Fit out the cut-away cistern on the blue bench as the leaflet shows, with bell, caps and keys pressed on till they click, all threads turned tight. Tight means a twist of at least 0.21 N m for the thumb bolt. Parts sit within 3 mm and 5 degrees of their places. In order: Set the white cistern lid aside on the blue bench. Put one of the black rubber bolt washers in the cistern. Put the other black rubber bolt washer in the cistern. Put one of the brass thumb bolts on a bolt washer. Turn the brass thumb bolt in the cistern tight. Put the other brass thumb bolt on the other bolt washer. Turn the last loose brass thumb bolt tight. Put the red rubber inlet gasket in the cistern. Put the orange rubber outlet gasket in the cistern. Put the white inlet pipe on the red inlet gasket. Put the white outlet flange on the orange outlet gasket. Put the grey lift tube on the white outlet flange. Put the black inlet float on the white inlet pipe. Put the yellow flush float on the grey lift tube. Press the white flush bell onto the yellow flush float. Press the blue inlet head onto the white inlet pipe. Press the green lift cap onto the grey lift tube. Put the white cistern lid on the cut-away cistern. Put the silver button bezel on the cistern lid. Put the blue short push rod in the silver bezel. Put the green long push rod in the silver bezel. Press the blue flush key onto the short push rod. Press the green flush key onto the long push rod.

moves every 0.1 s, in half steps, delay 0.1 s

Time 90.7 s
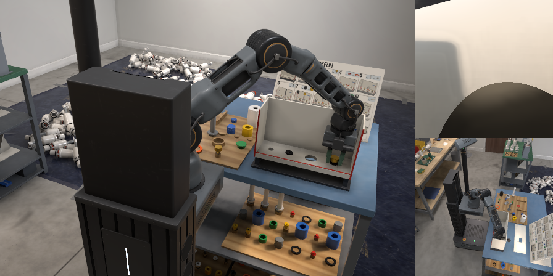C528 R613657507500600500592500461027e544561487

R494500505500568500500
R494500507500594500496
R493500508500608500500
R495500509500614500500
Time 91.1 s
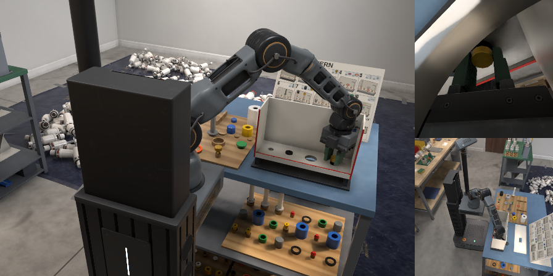C528 R612657507500600500560500420027e544561487

R497500512500614500500
R499500512500614500500
R501500511500608500510
R500500506500570500507
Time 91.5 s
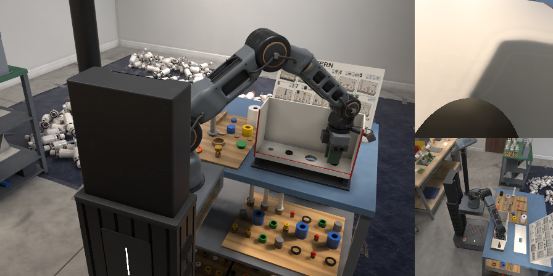C528 R611657509499600500483500401027e543561488

R501500504
R499500502500500500500
R498500499500482500500
R499500496500446500500
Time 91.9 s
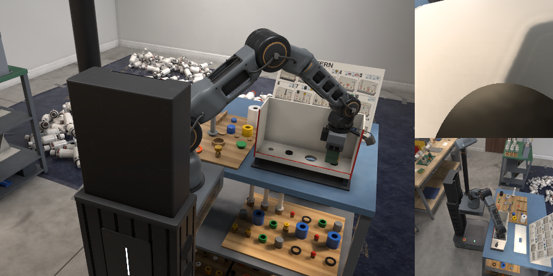C528 R611657510499600500465500406034e544561488

R500500492500408500500
R501500490500390500500
R501500488500384500500
R503498488500386500500
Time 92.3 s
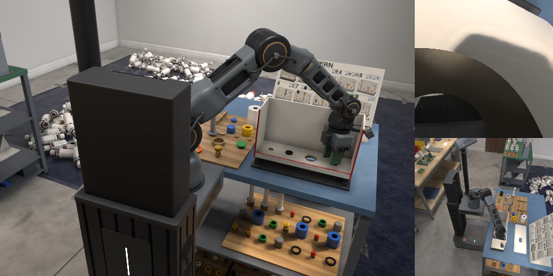C528 R611657508500600500528500404034e544561487

R507500492500388500490
R508500494500398500500
R506500495500418500500
R502500499500454500500
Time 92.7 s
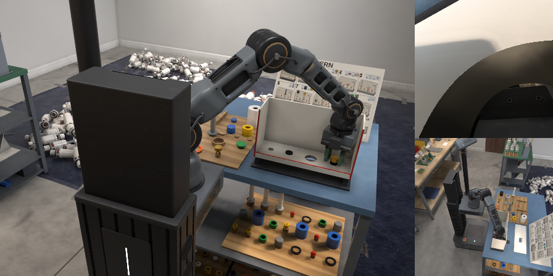C528 R613657507500600500587500450033e544561487

R500500500500494500500
R498500501500534500500
R494500505500568500495
R494500507500594500500
